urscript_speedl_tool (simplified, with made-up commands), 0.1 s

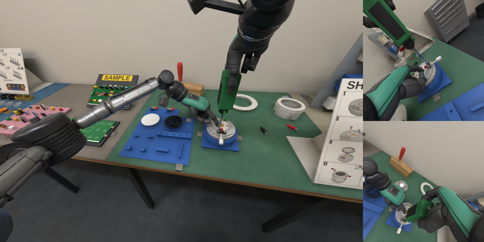R 124 163 335, -4 100 2, 29 -1 96, 36, tips 9 19 124, 24 67 125, 7 71 126, -10 43 56, -22 42 51. L 68 357 389, 19 98 -4, -96 20 18, 0, tips 33 -78 95, 29 -110 122, 5 -40 64, -10 -38 59, -22 -37 55. Base. Head 11 27. Camera 1199, -3 66 75, 100 4 0

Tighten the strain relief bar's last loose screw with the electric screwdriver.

right: speedl(in_tool([-0.001, -0.001, 0.004, 0.01, -0.01, -0.12]), a=5)
right: rq_move(199)
right: set_thumb([0.000, 0.000, 0.000])
right: set_index([0.000, 0.000, 0.000])
right: set_middle([0.000, 0.000, 0.000])
right: set_ring([0.000, 0.000, 0.000])
right: set_little([0.000, 0.000, 0.000])
left: speedl(in_tool([0.000, 0.000, 0.000, 0.00, 0.00, 0.00]), a=5)
left: rq_move(255)
left: set_thumb([0.000, 0.000, 0.000])
left: set_index([0.000, 0.000, 0.000])
left: set_middle([0.000, 0.000, 0.000])
left: set_ring([0.000, 0.000, 0.000])
left: set_little([0.000, 0.000, 0.000])
set_base([0.000, 0.000, 0.00])
set_head([0.00, 0.00])
